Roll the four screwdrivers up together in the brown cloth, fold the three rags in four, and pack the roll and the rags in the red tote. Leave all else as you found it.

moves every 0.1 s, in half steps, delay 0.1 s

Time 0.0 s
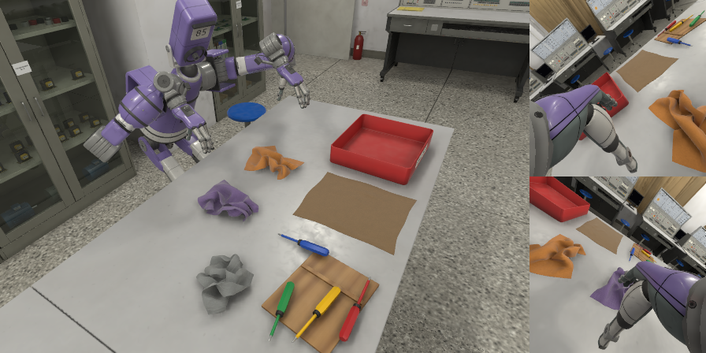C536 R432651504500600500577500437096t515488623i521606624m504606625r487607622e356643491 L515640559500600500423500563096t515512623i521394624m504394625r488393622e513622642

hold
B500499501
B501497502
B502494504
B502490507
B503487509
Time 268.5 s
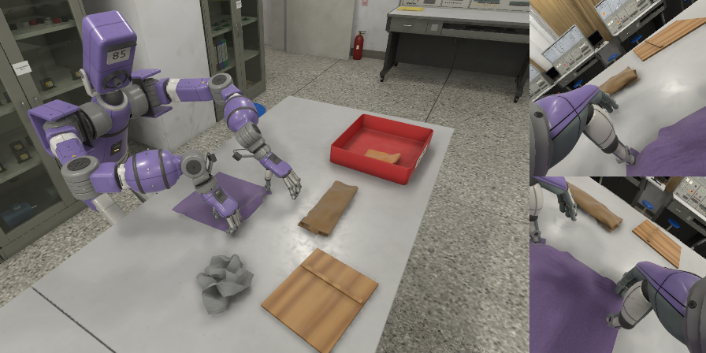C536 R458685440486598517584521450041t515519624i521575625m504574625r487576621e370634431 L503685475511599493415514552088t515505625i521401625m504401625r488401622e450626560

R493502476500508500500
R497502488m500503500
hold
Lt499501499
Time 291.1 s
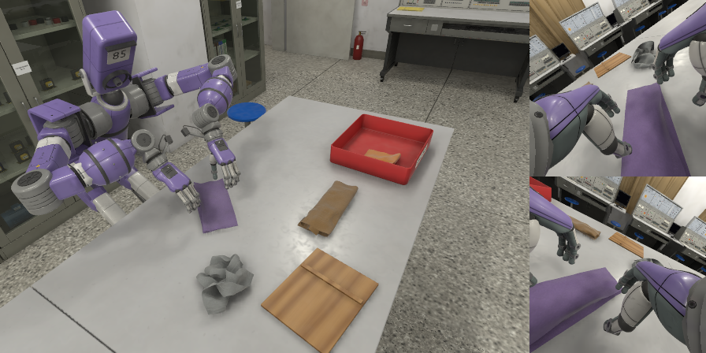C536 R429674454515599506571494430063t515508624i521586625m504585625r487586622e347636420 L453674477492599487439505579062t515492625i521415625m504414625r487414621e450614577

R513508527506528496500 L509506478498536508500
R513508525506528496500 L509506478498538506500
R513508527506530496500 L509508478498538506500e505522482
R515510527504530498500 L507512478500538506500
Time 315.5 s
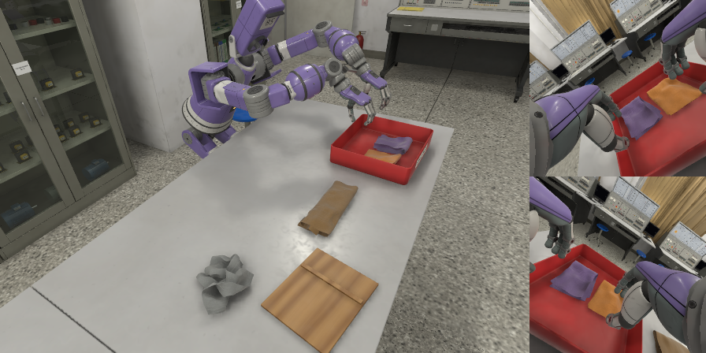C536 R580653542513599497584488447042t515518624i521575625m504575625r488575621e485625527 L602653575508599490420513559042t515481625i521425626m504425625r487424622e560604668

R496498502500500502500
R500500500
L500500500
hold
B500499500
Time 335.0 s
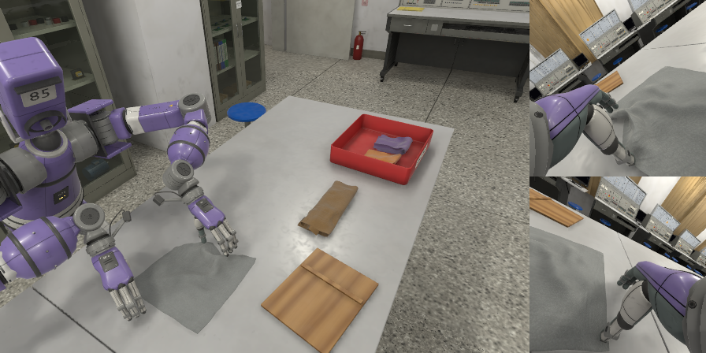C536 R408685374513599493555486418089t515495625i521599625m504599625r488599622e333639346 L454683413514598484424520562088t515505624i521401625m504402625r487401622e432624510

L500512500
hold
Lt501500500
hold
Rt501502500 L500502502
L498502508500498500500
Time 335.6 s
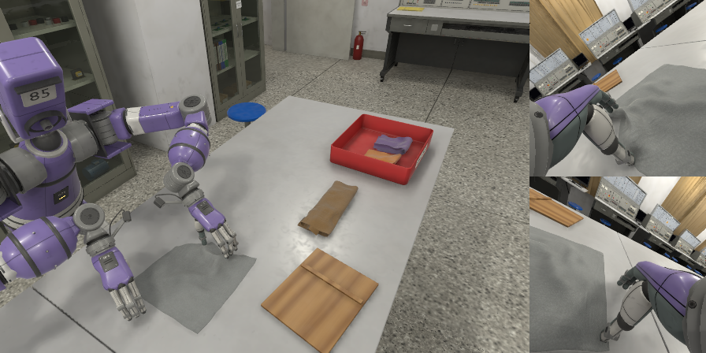C536 R408685374513599493555486418089t515495624i521599625m504599625r488599622e333639346 L454684413514598484424521562088t515505624i521401625m504402625r487401622e432626510

L495502514
L493502520500496500500
Rt500502500 L493502524500496500500
L491502524500496500500
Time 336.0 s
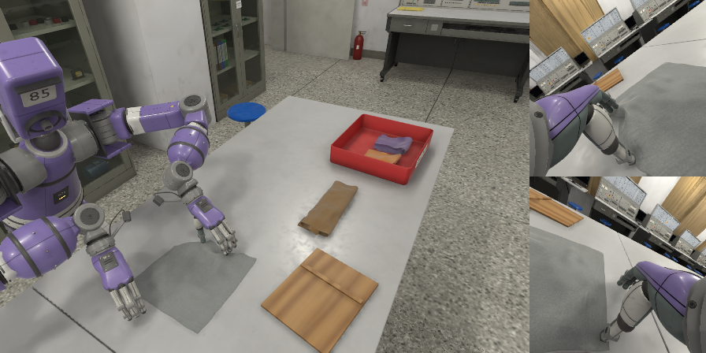C536 R408685374513599493555487418089t515495624i521599625m504599625r488599622e333640346 L453684417514598485423520560088t516504624i521401625m504402625r487401622e432626513

L493502522500496498500
Rt500502501 L493502520500496498500t499501500
L493502518500496500500
L497502512
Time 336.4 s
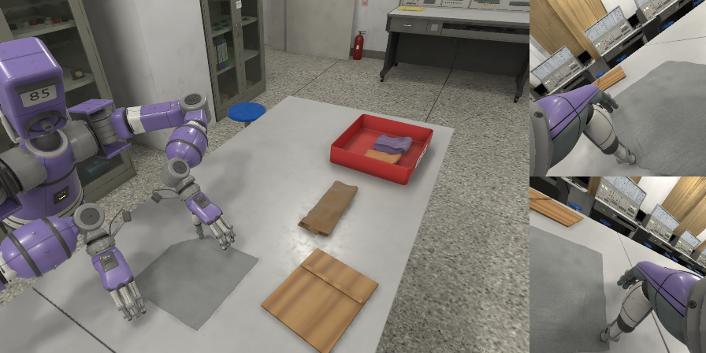C536 R408685374513599493555486418089t515495624i521599625m504599625r488599622e333640346 L451684420515598485422521558087t516504625i521401625m504402625r487401622e432626516

Lt499502500
L500502500
hold
Lt498501499
hold
R504494498500498500500 L502496498
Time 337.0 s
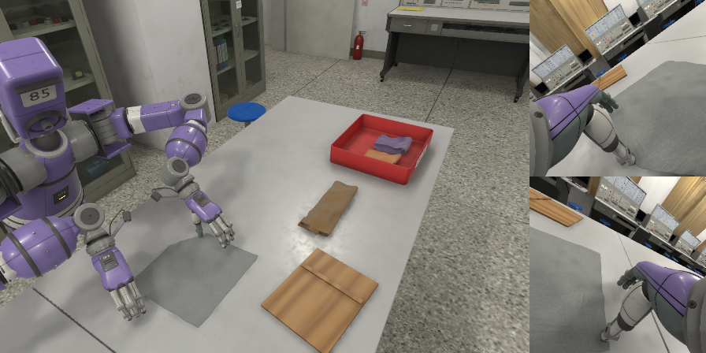C536 R408685374513599493555487418089t515495624i521599625m504599625r488599622e333640346 L451684421514598485421520558088t515505625i521401625m504402625r487401622e431626517

R508486498500496500500 L502488496500500500500
R512478499498494500500t500501500 L504480496502500502500t499501500
R512476501498492500500t500499500 L502480496t501500500
R510482501 L502486496502500502500t501499500e500484498
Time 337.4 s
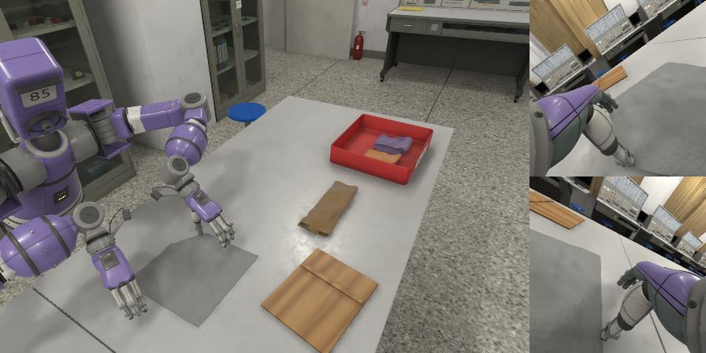C536 R409683374513599493557487419087t515497625i521599625m504599625r488599622e333638346 L451682421514598486421519558089t514506624i521401625m504402625r487401622e431625517

Re502494500
hold
hold
hold
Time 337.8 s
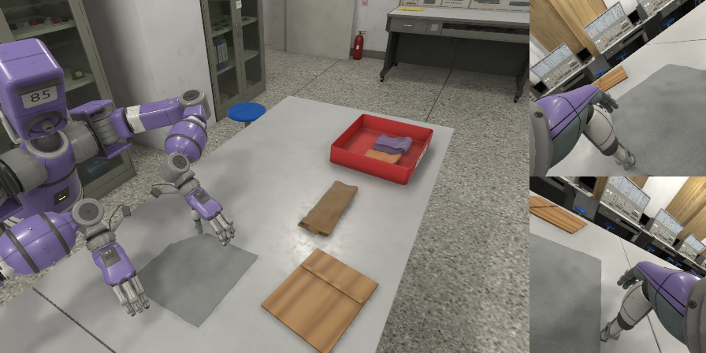C536 R411681374513599493559486420088t515495625i521599625m504599625r488599622e334637346 L451680420513598487421518558088t515505624i521401625m504402625r487401622e431623516

hold
hold
L502500500
hold
hold
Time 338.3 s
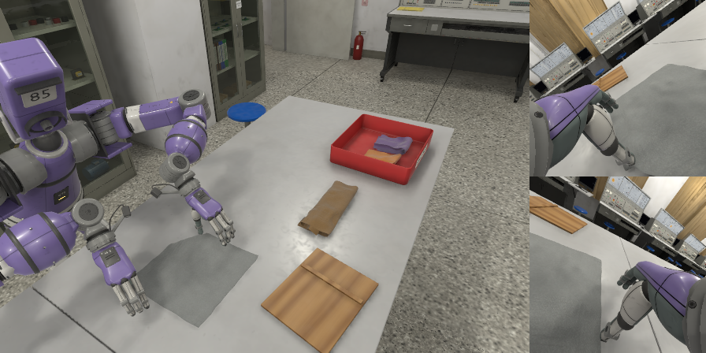C536 R411681374513599493559486420088t515495625i521599625m504599625r488599622e334637346 L452681421513598487421518558088t515505624i521401625m504402625r487401622e431623516

hold
R518502503500486504500t500505500i500494500m500494500r500495500 L504502500504498502500t500493500i500507500m500506500r500504500
R538502504502474508500t500510500i500488500m500489500r500489500 L508504500508496506500t500487500i500513500m500511500r500510500
R550502503502468508500t500510500i500488500m500488500r500488500 L512504499510494508500t500487500i500513500m500512500r500511500
R550502503502468508500t500510500i500488500m500488500r500488500 L512502499510494508500t500487500i500513500m500512500r500511500
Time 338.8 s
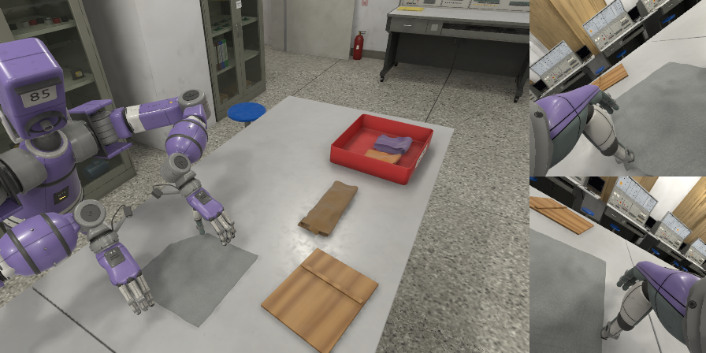C536 R415681375510599495568489428073t515503625i521590625m504591625r488591622e335637347 L452681421510599490419514557070t515496624i521411625m504410625r487408622e431622514

R546502504502468508500t500510500i500489500m500488500r500488500e520490509 L512502499510494508500t500494500i500502500r500509500
R542504504502472508500t500510500i500495500m500495500r500495500 L510506501508494508500t500493500i500504500m500501500r500508500
R532512502502480508500i500496500m500495500r500495500 L508512498508496508500t500499500m500502500r500501500
R518520499504490508500i500496500 L506520498506498506500t500497500i500505500m500505500r500504500
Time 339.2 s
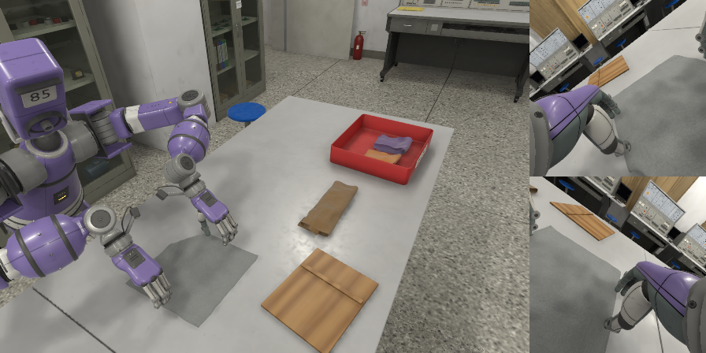C536 R424682375505600497581494442051t515513625i521579625m504579625r488580622e338635348 L454682421505600496416506554054t515487624i521417625m504419625r487418622e432621511

R506522498504496506500t500499500i500498500m500498500r500498500 L504520498504500504500t500497500i500504500m500505500r500504500
R502518498t500503499i500498500m500499500 L502518498t500494500i500504500m500501500
R500516500t500501500i500501500 L500516500500500502500t501484498i500509499m500503499
R500514500t500501500 L500514500t500498500i500501500m500501500
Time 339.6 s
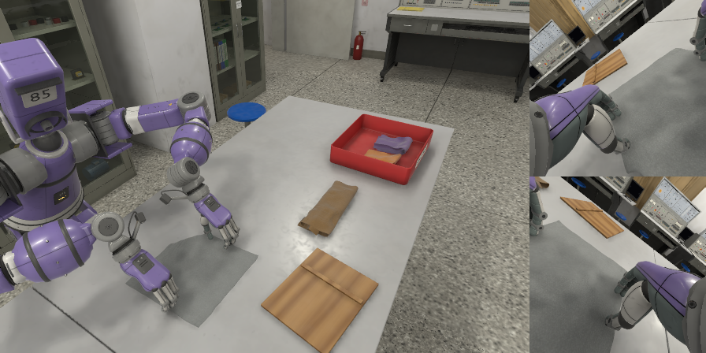C536 R426686375501600499584499446045t515517624i521576625m504577625r488578622e340637349 L455686420501600499416502554043t515481624i521424625m504422625r487423622e432623509

L500508500t500504500i500498500
Lt499509501
Lt500508501
Lt500507501m499499501
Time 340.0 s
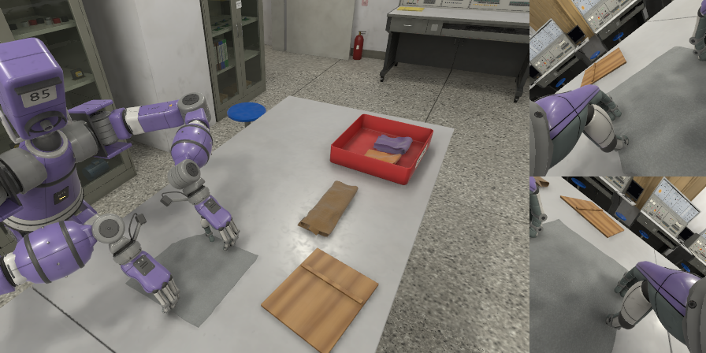C536 R426687375501600499584499446045t515517624i521577625m504577625r488578622e340638349 L455687420501600499416501554041t515480624i521424625m504424625r487423622e432623509

Lt500507501
Rt500499500 Lt500507501
Rt500502500i500498500m500498500r500498500 Lt501501500i500501500m500502500r500503500
Rt500505500i500495500m500495500r500495500 Lt501496500i500504500m500505500r500506500
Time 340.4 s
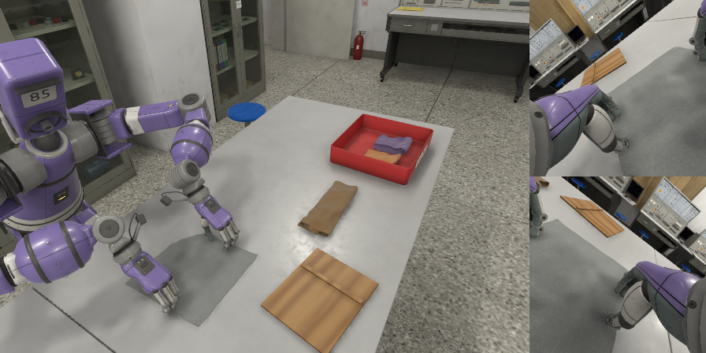C536 R426687375501600499584499446044t515517624i521577625m504576625r488577622e340638349 L455687420501600499416501554043t514483624i521424625m504425625r487423622e432623509

Rm500495500r500495500
Ri500495500m500495500r500495500 Lt500495500i500504500m500505500r500506500
Rt500505500i500495500m500495500r500495500 Lt500495500i500504500m500505500r500506500
Ri500495500m500495500r500495500 Li500504500m500505500r500506500
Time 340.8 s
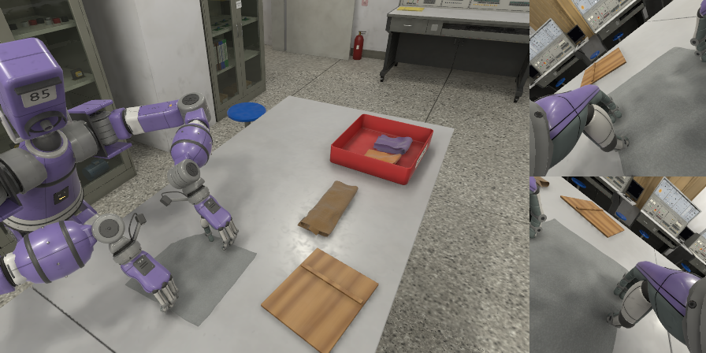C536 R426687375501600499584499446034t515521625i520570625m504570625r488571622e340638349 L455687420501600499416501554034t514479624i521429625m504431625r487431622e432623509

Rt500505500i501495500m500495500r500495500 Lt501495500i500504500m500505500r500506500
Rt500505500i501495500m500495500r500495500 Lt501495500i500504500m500505500r500506500
Rt500505500i500495500m500495500r500495500 Lt501495500i500504500m500505500r500506500
Rt500506500i500495500m500495500r500495500 Lt500495500i500504500m500505500r500506499
